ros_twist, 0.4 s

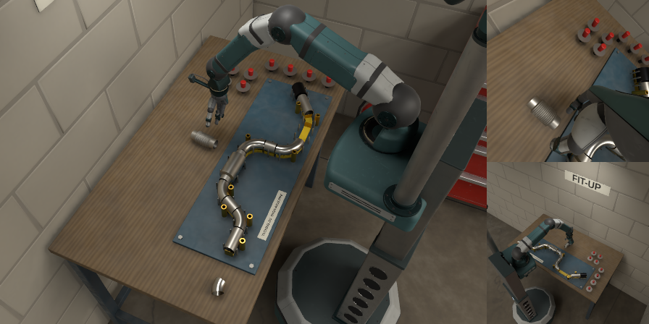R 635 32 969, -8 60 -80, 9 -79 -60, 36, tips 15 12 124, 15 82 125, 6 44 74. Base. Camera -69 853 2162, 34 -49 -80, -82 -57 0

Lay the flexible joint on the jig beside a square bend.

twist: {linear: {x: 0.062, y: 0.025, z: -0.041}, angular: {x: 0.00, y: 0.02, z: -0.05}}
gripper: {position: 0.037}
thumb: {thumb_x: 0.000, thumb_y: 0.000, thumb_z: 0.000}
index: {index_x: 0.000, index_y: 0.000, index_z: 0.000}
middle: {middle_x: 0.000, middle_y: 0.000, middle_z: 0.000}
cmd_vel: {linear: {x: 0.000, y: 0.000}, angular: {z: 0.000}}
